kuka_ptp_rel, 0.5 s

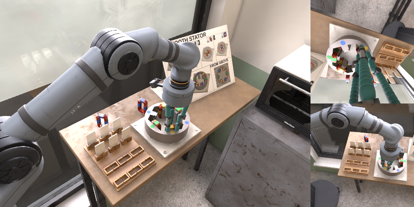R joints -12 30 58 61 -20 73 8, 668 -121 92, -1 0 -100, -73 -68 1, 25. Torso joints 916. Base. Camera 125 -336 727, 65 35 -67, 52 -85 6

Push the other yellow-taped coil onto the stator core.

PTP_REL {A1 -0.36, A2 0.75, A3 -0.58, A4 0.96, A5 0.57, A6 -0.81, A7 -0.16}
GRIP(15.5)
